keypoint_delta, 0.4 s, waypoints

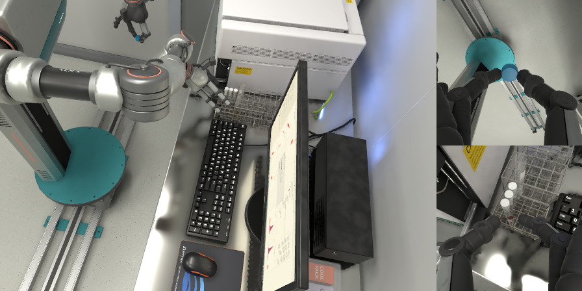R 92 915 768, 71 67 21, 28 0 -96, 22, tips 0 -21 145, 23 95 135, 0 19 147, -23 95 135. L -195 860 928, -1 100 0, 76 1 -65, 18, tips 0 19 145, 23 -88 140, 0 -17 147, -23 -88 140. Base. Camera 1811, 9 86 50, 99 -11 0

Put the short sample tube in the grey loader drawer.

R511516504500500502502500494t500500501i500504497m500501500r500504497 L500500500488500510512500490t500495499i500501500m500506498r500500500 B500499500
